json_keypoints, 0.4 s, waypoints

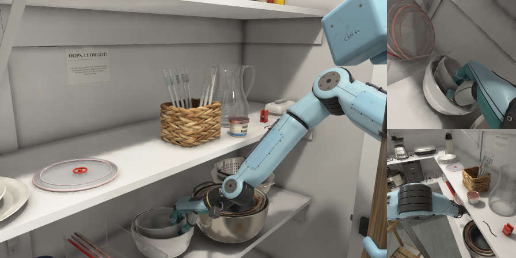R 619 491 1037, 14 32 -94, 35 87 35, 0, tips 15 38 123, 19 53 124, 5 49 124, -12 47 121, -27 53 109. Camera -336 491 1614, 96 -5 -26, -5 -100 0
{"arm": {"points": [602.5, 452.6, 1149.7, 615.2, 482.2, 1033.6, 622.2, 499.6, 1040.5], "thumb": [15.3, 37.9, 123.3], "index": [18.8, 53.0, 124.5], "middle": [4.9, 48.9, 124.5], "ring": [-12.0, 46.9, 121.5], "little": [-27.4, 53.0, 108.9]}}

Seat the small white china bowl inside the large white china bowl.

{"arm": {"points": [602.4, 453.3, 1147.9, 615.9, 483.1, 1032.0, 622.9, 500.5, 1039.0], "thumb": [10.5, 70.1, 106.2], "index": [19.7, 34.1, 115.5], "middle": [4.4, 41.7, 120.3], "ring": [-11.8, 44.7, 119.7], "little": [-26.9, 51.2, 108.3]}}
